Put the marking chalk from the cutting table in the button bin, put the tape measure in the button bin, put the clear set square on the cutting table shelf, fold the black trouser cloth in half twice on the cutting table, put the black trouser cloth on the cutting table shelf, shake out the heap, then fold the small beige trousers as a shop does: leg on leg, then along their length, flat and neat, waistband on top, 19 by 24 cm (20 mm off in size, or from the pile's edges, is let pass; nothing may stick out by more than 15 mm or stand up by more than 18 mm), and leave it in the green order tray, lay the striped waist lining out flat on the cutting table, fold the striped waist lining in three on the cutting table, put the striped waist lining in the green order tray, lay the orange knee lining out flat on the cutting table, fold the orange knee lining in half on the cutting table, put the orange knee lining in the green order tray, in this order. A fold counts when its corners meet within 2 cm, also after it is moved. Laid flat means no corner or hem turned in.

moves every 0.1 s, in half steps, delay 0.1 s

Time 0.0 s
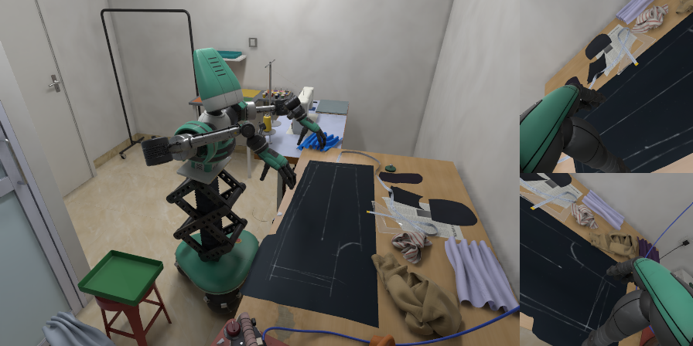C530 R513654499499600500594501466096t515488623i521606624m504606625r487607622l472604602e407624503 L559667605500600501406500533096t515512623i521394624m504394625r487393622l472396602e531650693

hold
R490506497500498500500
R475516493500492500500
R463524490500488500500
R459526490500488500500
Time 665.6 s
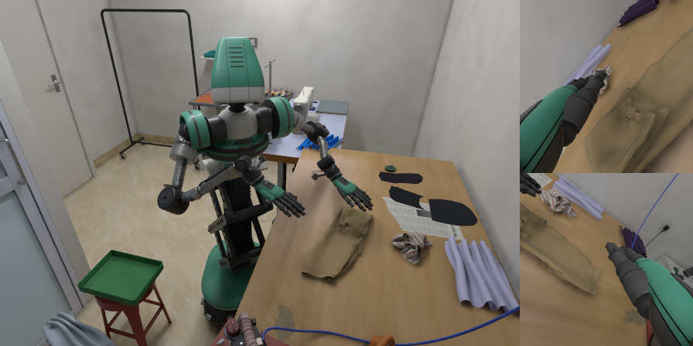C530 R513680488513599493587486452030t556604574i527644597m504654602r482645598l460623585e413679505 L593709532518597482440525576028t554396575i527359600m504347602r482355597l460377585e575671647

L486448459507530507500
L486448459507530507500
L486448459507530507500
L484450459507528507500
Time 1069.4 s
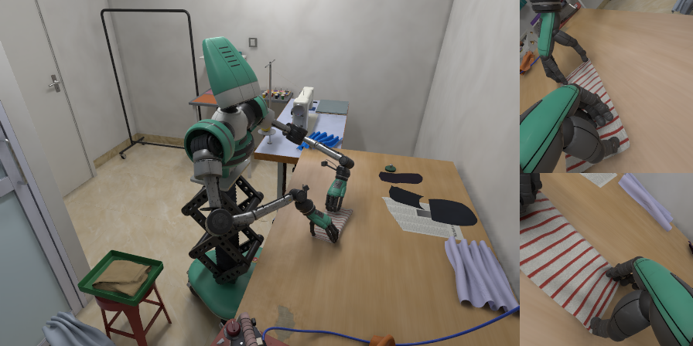C530 R561728509501600500596499473071t515516624i521602625m504604626r487602622l473598606e459685479 L582726559499600498553502585022t515472625i521435625m504435626r488434622l472432609e546671643

L495502494t500495500i500505500m500506500r500506500l500504500
L495502494t500495500i500505500m500506500r500506500l500504500
L497502494i500505500m500506500r500506500l500504500
L498502496t500495500i500505500m500506500r500506499l500504500
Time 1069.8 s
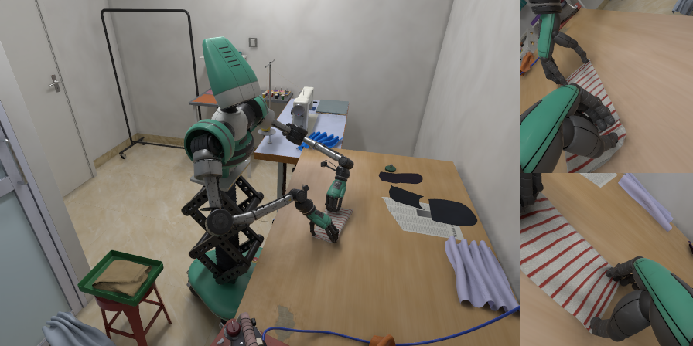C530 R561728509501600500596499473071t515516624i521602625m504604626r487602622l473598606e459685479 L581726557499600498553502585009t515465625i521441625m504442626r488442622l472437609e546671642

L498502496t500495500i500505500m500505500r500506499l500504500
L498502496t500495500i500505500m500506500r500506500l500504500
L498502496t500494500i500506500m500506500r500505500l500504500
Lt500493499i500506499m500506499r500505500l500504500
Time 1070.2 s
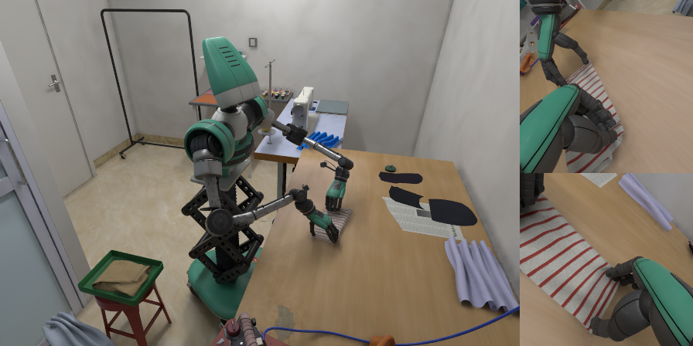C530 R561728509501600500596499473071t515516624i521602625m504604626r487602622l473598606e459685479 L580726556499600498553503585000t515462625i521446626m504448626r488448622l472442609e546671641

L500504500t500493499i500507498m500505499l500504500
Lt501485495i499508497m500505498l500507500
Lt503474490i499514495m501507496
Lt504465484i498518492m501510494r500501500
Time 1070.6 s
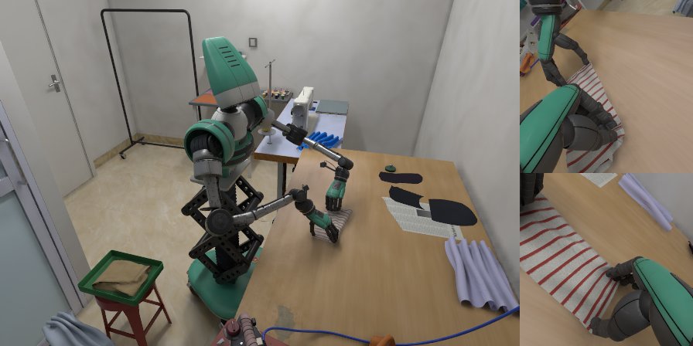C530 R561728509501600500596499473071t515516624i521602625m504604626r487602622l473598606e459685479 L580726556499600498553503585000t514463626i521448626m504450626r488452622l472447609e546671641

Lt504466484
Lm501510495
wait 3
L502498502
L502490504
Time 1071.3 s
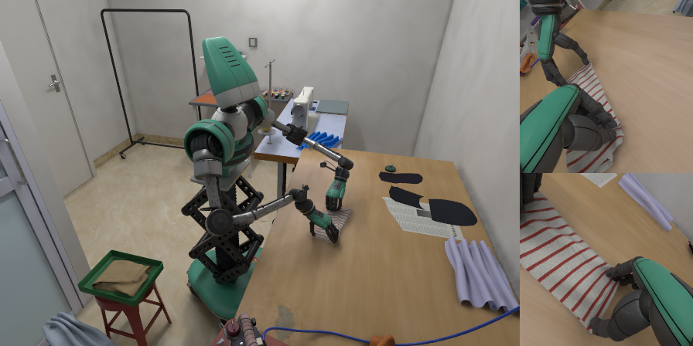C530 R561728509501600500596499473071t515516624i521602625m504604626r487602622l473598606e459685479 L580726556499600498553503585000t514460625i521448626m502450626r488453622l472451609e546671641

L506480503
L508472503
L512470501
L514472497e512482495
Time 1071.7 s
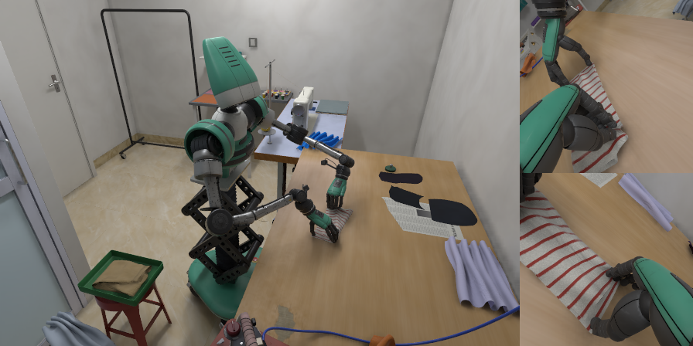C530 R561728509501600500596499473072t515516624i521602625m504604626r487602622l473598606e459685479 L581722557499600498553502585000t515460625i521448626m502449626r488453622l472451609e547670642

L515472494
L517474494
L514478495
L510484497
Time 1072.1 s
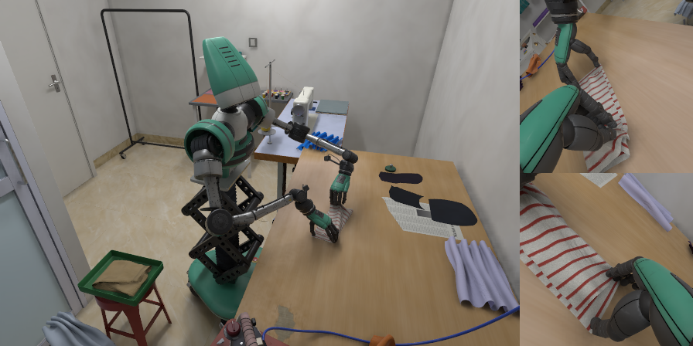C530 R561728509501600500596499473072t515516624i521602625m504604626r487602622l473598606e459685479 L584717556499600498553502585000t515460625i521448626m502449626r488453622l472451609e549666640

hold
hold
hold
hold
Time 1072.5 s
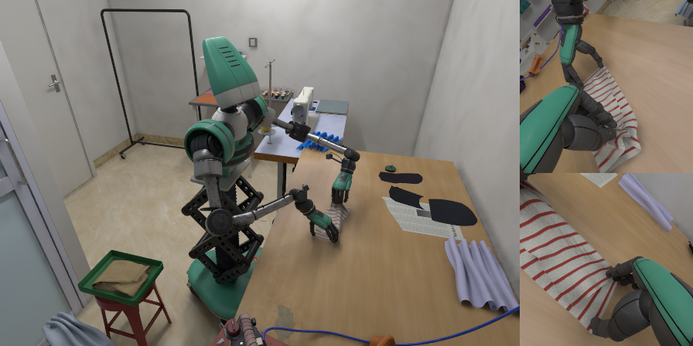C530 R561728509501600500596499473072t515516624i521602625m504604626r487602622l473598606e459685479 L585715555499600498553502585000t515459625i521448626m503451626r488453622l472451609e550666639

hold
L502498498
L506496495
L511490493
L519486488
L526482483
